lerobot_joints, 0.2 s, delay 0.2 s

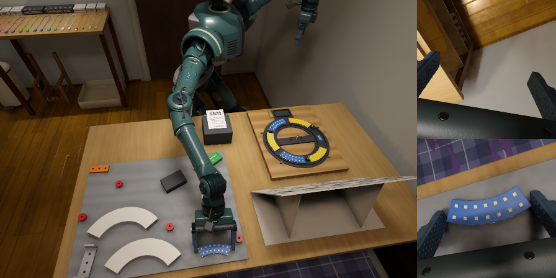R joints 63 78 -72 41 -103 50 28, 409 -822 27, 28 -47 -84, -86 -51 0, 103. L joints 125 40 -97 107 -60 98 -113, 389 150 266, 0 0 -100, 0 100 0, 110. Torso joints 267. Base. Camera 481 -1032 792, -28 59 -76, 90 44 1
{"right_j1.pos": 63.5, "right_j2.pos": 77.8, "right_j3.pos": -72.3, "right_j4.pos": 41.4, "right_j5.pos": -102.6, "right_j6.pos": 50.3, "right_j7.pos": 28.4, "right_grip.pos": 94, "left_j1.pos": 125.0, "left_j2.pos": 40.5, "left_j3.pos": -96.8, "left_j4.pos": 106.6, "left_j5.pos": -60.0, "left_j6.pos": 97.8, "left_j7.pos": -113.3, "left_grip.pos": 100, "t1.pos": 267.1, "forward.pos": 0.0, "left.pos": 0.0, "turn_left.pos": 0.0}

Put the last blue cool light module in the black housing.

{"right_j1.pos": 66.0, "right_j2.pos": 79.4, "right_j3.pos": -71.4, "right_j4.pos": 43.7, "right_j5.pos": -104.6, "right_j6.pos": 53.4, "right_j7.pos": 28.8, "right_grip.pos": 85, "left_j1.pos": 125.0, "left_j2.pos": 40.5, "left_j3.pos": -96.8, "left_j4.pos": 106.6, "left_j5.pos": -60.0, "left_j6.pos": 97.8, "left_j7.pos": -113.3, "left_grip.pos": 100, "t1.pos": 267.1, "forward.pos": -0.1, "left.pos": 0.0, "turn_left.pos": 0.0}
